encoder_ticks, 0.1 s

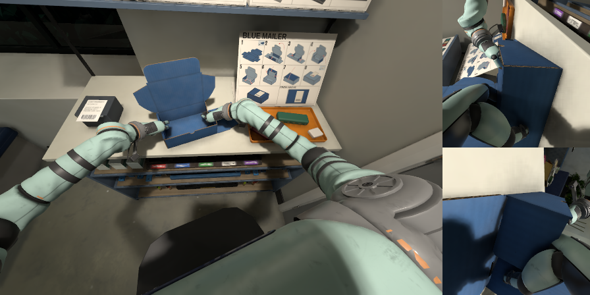R joints 30 39 -24 95 83 -45 -91, 587 -169 31, 85 9 -52, -15 99 -7, 0, tips 13 34 104, 18 44 106, 5 42 104. L joints 53 40 -55 95 58 -37 -26, 568 34 37, 63 -10 -77, -4 99 -16, 4, tips 12 -34 102, 18 -49 104, 3 -51 105. Torso joints 223. Base. Camera 135 -28 530, 46 -23 -86, -37 -93 6
2394,2497,1777,3124,2988,1532,1014,0,13,34,104,18,44,106,5,42,104,2649,2504,1426,3134,2712,1633,1749,4,12,-34,102,18,-49,104,3,-51,105,223,0,0,2048

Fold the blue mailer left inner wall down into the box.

2394,2490,1775,3111,2996,1538,992,0,16,60,90,16,24,95,4,35,100,2652,2502,1425,3129,2714,1634,1747,0,16,-56,91,16,-39,100,4,-40,100,222,0,0,2048
